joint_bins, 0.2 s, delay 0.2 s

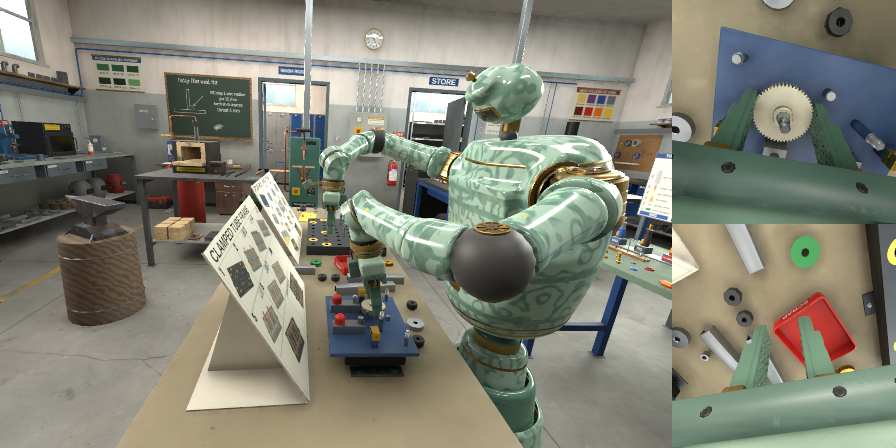R joints 120 41 -116 105 -104 89 -138, 484 -199 986, 1 0 -100, -16 -99 -1, 28. L joints 87 37 -87 110 129 -114 -69, 406 141 916, -20 1 -98, 1 100 1, 51. Torso joints 302. Base. Camera 557 733 1264, -9 -96 -27, -100 8 5

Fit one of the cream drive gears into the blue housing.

128 128 128 128 128 128 128 65 128 129 128 128 128 128 128 152 128 128 128 128
